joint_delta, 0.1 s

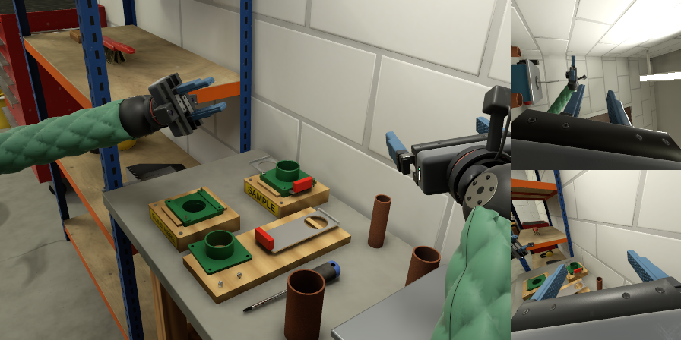R joints 28 30 -11 107 77 -46 140, 874 -220 347, 68 73 -7, 73 -65 20, 110. L joints 28 41 -31 102 -19 40 -17, 788 165 316, 26 -88 40, -27 34 90, 40. Torso joints 707. Base. Camera 306 -479 599, 59 65 -48, 74 -67 2

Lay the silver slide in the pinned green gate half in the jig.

L551498447475394557421500 B500500500
